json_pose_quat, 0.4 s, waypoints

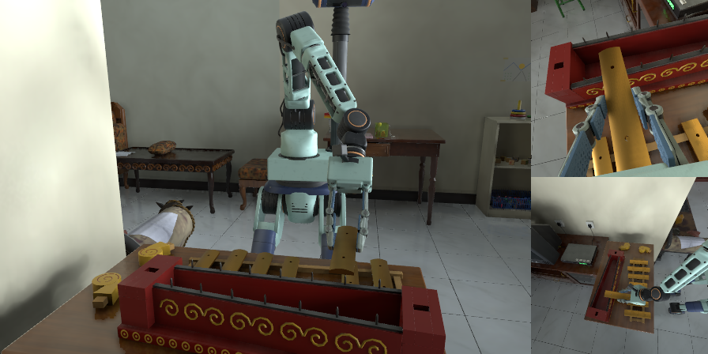R 683 161 880, 67 -5 -75, -7 -100 0, 43. Base. Camera 1478 143 1202, -96 -18 -23, -18 98 -1
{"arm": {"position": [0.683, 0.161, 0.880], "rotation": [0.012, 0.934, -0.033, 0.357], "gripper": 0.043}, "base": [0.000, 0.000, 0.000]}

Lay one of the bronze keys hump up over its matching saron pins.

{"arm": {"position": [0.777, 0.199, 0.880], "rotation": [0.018, 0.930, -0.053, 0.362], "gripper": 0.022}}
